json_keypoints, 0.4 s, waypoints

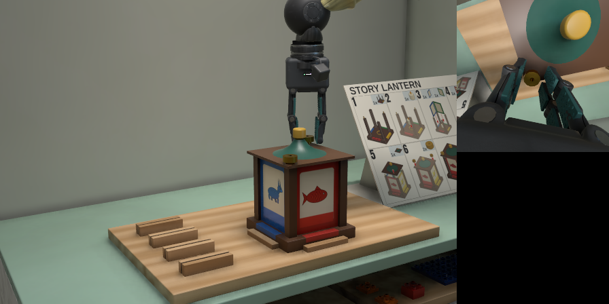R 686 -93 203, 0 0 -100, 81 58 0, 34. Camera 73 886 430, 62 -75 -22, -77 -63 -3
{"arm": {"points": [685.5, -93.1, 322.6, 664.0, -109.0, 202.6, 707.5, -77.7, 202.6]}}

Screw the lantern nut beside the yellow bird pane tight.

{"arm": {"points": [684.6, -92.2, 322.9, 683.7, -119.0, 202.9, 686.2, -65.4, 202.9]}}
